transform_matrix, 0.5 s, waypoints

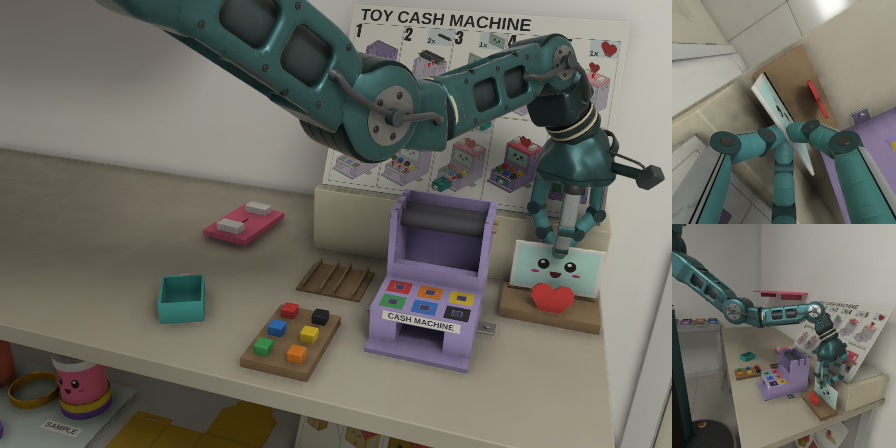R 683 32 89, 0 0 -100, -95 32 0, 0, tips 0 -7 151, 10 6 152, -6 3 151. Base. Camera 31 -450 456, 49 77 -42, 85 -52 3
matrix: -0.325 -0.946 0.001 0.683 -0.946 0.325 0.001 0.032 -0.001 -0.001 -1.000 0.089; gripper: 0.000; thumb: 0.000 -0.007 0.151; index: 0.010 0.006 0.152; middle: -0.006 0.003 0.151
base: 0.000 0.000 0.000

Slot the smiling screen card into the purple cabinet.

matrix: -0.320 -0.947 -0.026 0.661 -0.947 0.320 0.012 0.016 -0.003 0.028 -1.000 0.193; gripper: 0.015; thumb: 0.000 0.011 0.140; index: -0.015 -0.009 0.133; middle: 0.017 -0.010 0.132
